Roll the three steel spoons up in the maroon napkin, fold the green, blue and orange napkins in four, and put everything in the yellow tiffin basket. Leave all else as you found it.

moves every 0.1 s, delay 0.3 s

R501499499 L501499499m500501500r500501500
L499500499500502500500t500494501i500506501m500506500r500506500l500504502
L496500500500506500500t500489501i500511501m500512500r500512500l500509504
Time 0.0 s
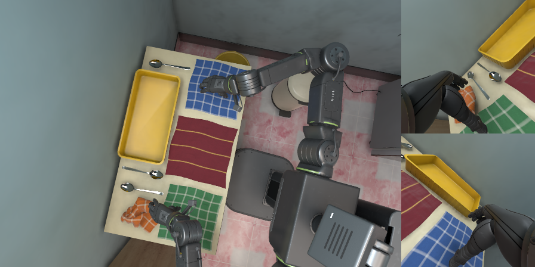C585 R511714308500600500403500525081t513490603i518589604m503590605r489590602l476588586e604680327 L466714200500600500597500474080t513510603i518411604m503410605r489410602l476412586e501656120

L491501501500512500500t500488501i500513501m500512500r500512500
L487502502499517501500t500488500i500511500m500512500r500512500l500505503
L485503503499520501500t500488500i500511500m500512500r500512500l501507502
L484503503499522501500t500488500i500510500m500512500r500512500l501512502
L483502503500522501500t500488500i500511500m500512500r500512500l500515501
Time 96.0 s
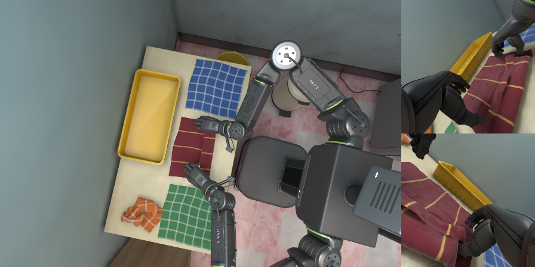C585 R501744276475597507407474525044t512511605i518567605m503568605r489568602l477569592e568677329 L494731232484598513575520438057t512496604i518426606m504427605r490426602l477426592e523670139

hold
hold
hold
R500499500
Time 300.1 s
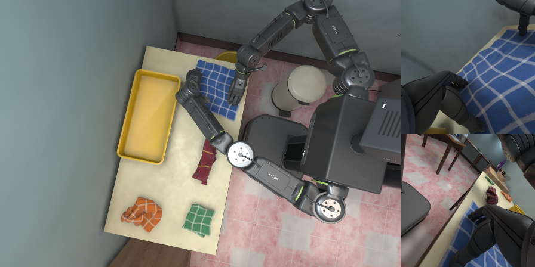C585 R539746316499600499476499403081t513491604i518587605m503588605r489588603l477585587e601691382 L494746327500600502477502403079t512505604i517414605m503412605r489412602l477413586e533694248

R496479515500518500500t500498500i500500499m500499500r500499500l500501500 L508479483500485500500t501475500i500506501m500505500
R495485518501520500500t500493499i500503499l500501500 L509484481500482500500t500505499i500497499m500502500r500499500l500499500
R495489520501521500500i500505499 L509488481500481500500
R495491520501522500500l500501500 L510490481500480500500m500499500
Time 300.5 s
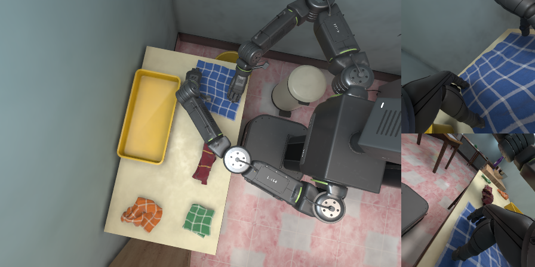C585 R539741318500600499470499405066t513503606i518580606m503584605r489581603l477581589e604689383 L494741326500600500483500402068t513499605i517420607m503415605r489417602l477417589e529690242

R495491519500522500500 L510492481500480499500i501495498
R494492518500522500500 L510493481500481499500i501496498
R494494517500522500500 L509494481500481499500i500496498
R493495515500522500500 L509494483500481499500i500496498
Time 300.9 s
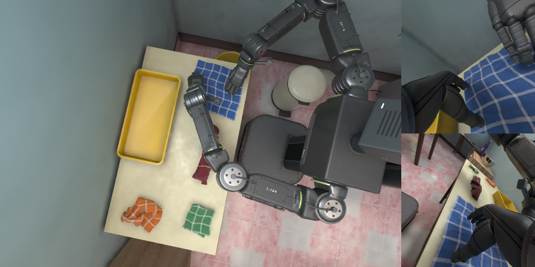C585 R537737324500600500448500414073t513497605i518582605m503583605r489582603l477582589e609687385 L497737320499600500503500400069t513502605i517422607m504417605r489417602l477418589e523683228

R493496514500522500500 L509495484500480499500i500496498e502471488
R492496513501522500500 L508495486500480500500i500496498
R492497511501521500500 L508496487500480500500i500496498
R491497510501521500500 L508497488500480500500i500496498
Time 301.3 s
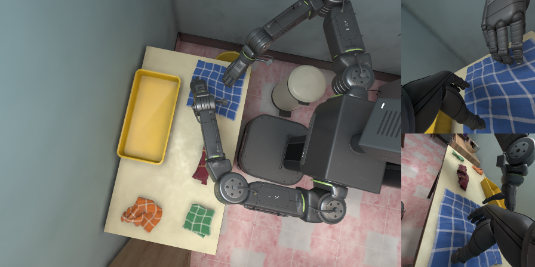C585 R535735330500600500429500430074t512496605i518582605m503583605r489582603l477582589e614686386 L499735314500600500525500403071t513503605i517421607m504417605r489417602l477418589e522675221

R490498509500522501500 L509498488500480500500
R490498508500522501500e494496499 L509499489500480500500
R490499507500522501500e494497499 L508499490500481500500
R489499506500522500500 L508500491500481500500
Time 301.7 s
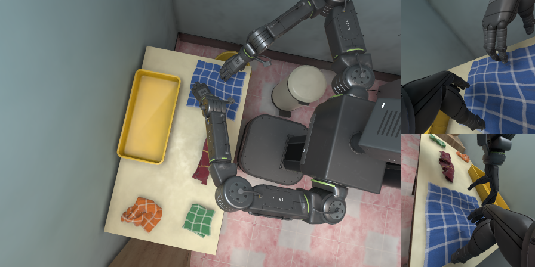C585 R532734334500600500414500449074t512496605i518582605m503583605r489582603l477582589e615686386 L502734310500600500546500411072t513503605i517421607m504417605r489417602l477418589e523666219

R489500505500522500500 L508500492500481500500
R488501505500522500500 L509501492500480500500
R489502504501522501500 L509502493501480500500
R489502504501521501500 L509503493501480500500e502498509
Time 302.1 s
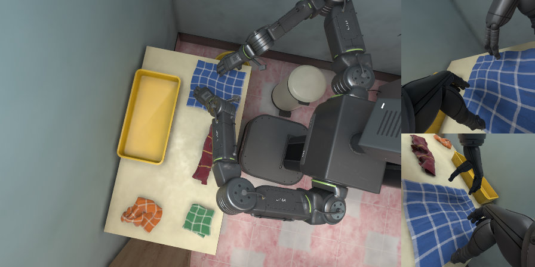C585 R528734337500600500404500472074t512496605i518582605m503583605r489582603l477582589e613685386 L504733307500600500564500423072t513503605i517421607m504417605r489417602l477418589e524662218

R489503504501521501500 L508504493500481500500e503496510
R488505504500522500500 L509506493500481500500
R488509504500522500500 L508510492500481500500
R490513503500519500500 L508514493500483500500
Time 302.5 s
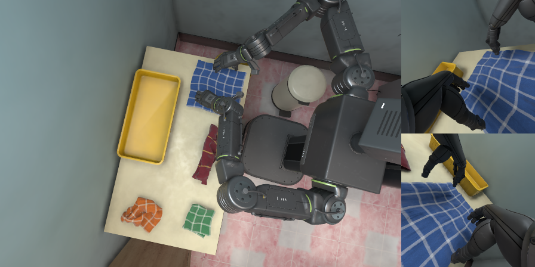C585 R525734339500600500400500493074t512496605i518582605m503583605r489582603l477582589e609686385 L507734305499600501578501437072t513503605i517421607m504417605r489417602l477418589e525661220

R493518501501514500500 L505519495500488500500
R496519501 L503519497e496520505
R499518500 L502516499e495522502
R500512499500501501500 L501511499e496518500
